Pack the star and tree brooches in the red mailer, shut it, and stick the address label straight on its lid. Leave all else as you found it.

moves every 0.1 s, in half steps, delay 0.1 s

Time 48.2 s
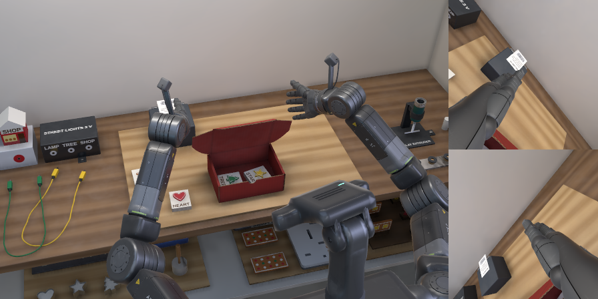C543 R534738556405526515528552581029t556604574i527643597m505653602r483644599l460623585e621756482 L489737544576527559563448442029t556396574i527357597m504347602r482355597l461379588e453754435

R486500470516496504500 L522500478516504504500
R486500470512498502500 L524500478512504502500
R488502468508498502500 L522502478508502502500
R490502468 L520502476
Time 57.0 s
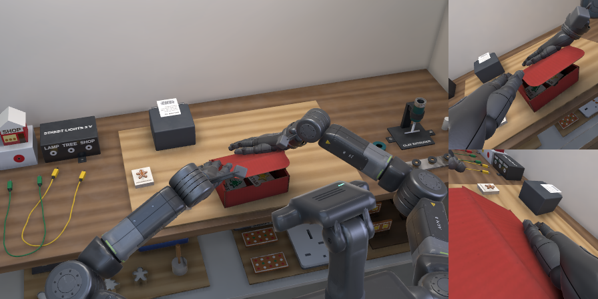C543 R524780534479596482424496565030t555604574i527643596m504654602r482645597l460623585e616751484 L500758484525597505511502401029t556396575i527357597m504347602r482355598l460378587e430738413

L534498454474502534500
L532502464476502530500
L524504476482502524500
Rt501500500 L514502486488502516500
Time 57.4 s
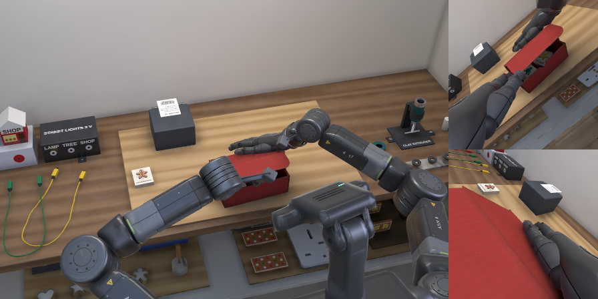C543 R524780534479596482424496565030t554604575i527643596m504654602r482645597l460623585e616751484 L505758476505599489511489401030t556396575i527357597m504347602r482355598l460378587e437730422

L506502492
Rt501500499
Rt501500499
Rt500500499 L500498498500500500500
Ll500499499
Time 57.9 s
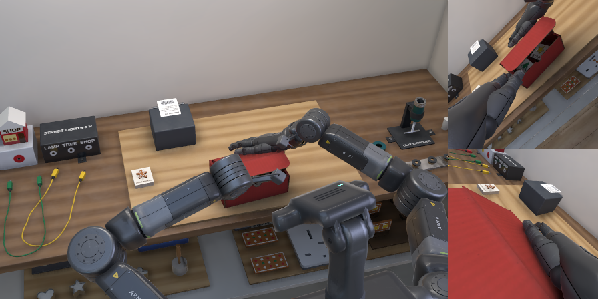C543 R524780534479596482425496565030t556604574i527643596m504654602r482645597l460623585e616751484 L505759476502599487511486402030t556396575i527357597m504347602r482355598l460378587e439729423

Lt506503502i500502503m500501501
Rt501500500 Lt521524515i499511512m500509509r501513511l499499499
Rt502500500 Lt519553533i498520518m501524517r503557523l503528517
Rt501500500 Lt493580545i498529521m502533519r506595498l513568510
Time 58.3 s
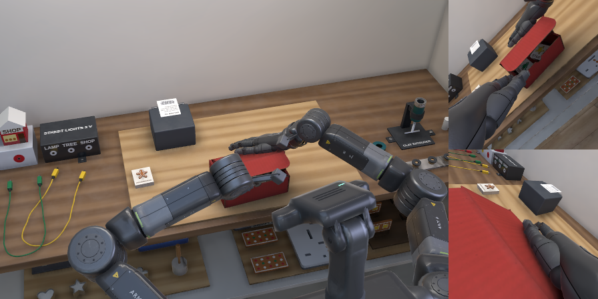C543 R524780534479596482425496565030t557604574i527643596m504654602r482645597l460623585e616751484 L505759476502599486511486402041t574417588i526367608m505356611r483374612l460383591e439729423

Rt499500500 Lt448591536i498527516m502533514r507587458l518579479
Rt500500501 Lt446566519m501522507l513553460
Rt499500501 Lt458538502m500514503l508517464
Lt483515497r500501492
